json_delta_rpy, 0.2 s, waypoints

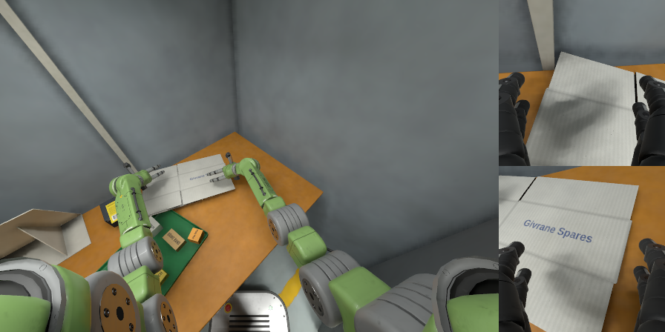R 700 150 75, 45 60 -66, 68 -71 -19, 126, tips 18 -74 147, 18 74 147, -18 74 147, -18 -74 147. L 645 527 104, 70 28 -66, 51 -84 19, 126, tips 18 74 147, 18 -74 147, -18 -74 147, -18 74 147. Base. Head 0 48. Camera 113 2 778, 67 0 -74, 0 -100 0

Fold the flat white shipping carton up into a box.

{"right": {"position": {"x": -0.4, "y": 1.5, "z": 0.3}, "thumb": {"thumb_x": 0.0, "thumb_y": 0.1, "thumb_z": 0.0}, "index": {"index_x": 0.0, "index_y": -0.1, "index_z": 0.1}, "middle": {"middle_x": 0.0, "middle_y": -0.1, "middle_z": 0.1}, "ring": {"ring_x": 0.0, "ring_y": 0.2, "ring_z": 0.1}}, "left": {"position": {"x": -1.4, "y": 1.7, "z": -19.7}, "rotation": {"roll": 0.4, "pitch": -0.3, "yaw": 0.4}, "thumb": {"thumb_x": 0.0, "thumb_y": 0.8, "thumb_z": 0.0}, "index": {"index_x": 0.0, "index_y": 0.1, "index_z": 0.1}, "middle": {"middle_x": 0.0, "middle_y": 0.7, "middle_z": 0.0}, "ring": {"ring_x": 0.0, "ring_y": -0.1, "ring_z": 0.2}}, "base": {"forward": -0.1, "left": 0.0, "turn_left": 0.0}}
